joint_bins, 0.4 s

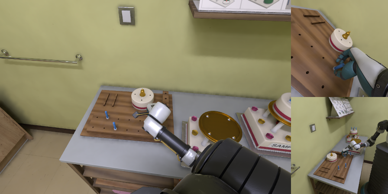R joints -9 27 111 -1 -69 45, 407 -405 73, 6 -4 -100, 84 -54 7, 26, tips 15 26 125, 24 68 126, 6 67 125, -10 40 66, -21 39 59. Torso joints 451. Base. Head -41 44. Camera 52 -59 717, 54 -47 -70, -66 -76 0

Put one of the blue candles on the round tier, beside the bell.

128 128 128 128 128 128 34 128 134 128 127 122 128 128 123 128 128 128 128 128 128 128 128 128 128 128 128 128
